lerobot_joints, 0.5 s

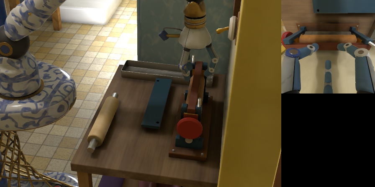R joints -6 38 -7 65 5 73 -62, 634 22 204, 6 0 -100, 47 88 3, 54, tips 0 -35 147, 30 17 147, -30 17 146. Torso joints 472. Base. Camera 726 -1081 840, -19 82 -55, 97 22 0
{"j1.pos": -6.1, "j2.pos": 38.3, "j3.pos": -6.9, "j4.pos": 65.2, "j5.pos": 4.5, "j6.pos": 73.4, "j7.pos": -62.1, "grip.pos": 38, "thumb_x.pos": 0.0, "thumb_y.pos": -35.1, "thumb_z.pos": 146.7, "index_x.pos": 30.1, "index_y.pos": 17.4, "index_z.pos": 146.6, "middle_x.pos": -30.0, "middle_y.pos": 17.3, "middle_z.pos": 146.1, "t1.pos": 471.5, "forward.pos": 0.0, "left.pos": 0.0, "turn_left.pos": 0.0}

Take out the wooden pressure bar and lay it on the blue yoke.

{"j1.pos": -5.9, "j2.pos": 39.1, "j3.pos": -6.8, "j4.pos": 65.3, "j5.pos": 4.6, "j6.pos": 72.8, "j7.pos": -62.2, "grip.pos": 38, "thumb_x.pos": 0.0, "thumb_y.pos": -35.4, "thumb_z.pos": 146.2, "index_x.pos": 30.0, "index_y.pos": 17.5, "index_z.pos": 146.1, "middle_x.pos": -30.4, "middle_y.pos": 17.4, "middle_z.pos": 146.1, "t1.pos": 471.5, "forward.pos": 0.0, "left.pos": 0.0, "turn_left.pos": 0.0}
